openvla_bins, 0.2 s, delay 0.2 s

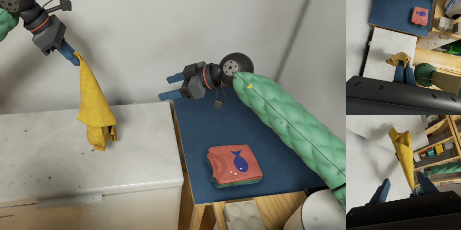R -16 -80 770, -84 16 51, -27 69 -67, 70. L -283 -161 764, 45 57 69, 13 72 -68, 3. Camera 945, 3 -69 -73

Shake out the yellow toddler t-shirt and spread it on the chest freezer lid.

128 128 128 128 128 128 162 128 128 128 128 128 128 0
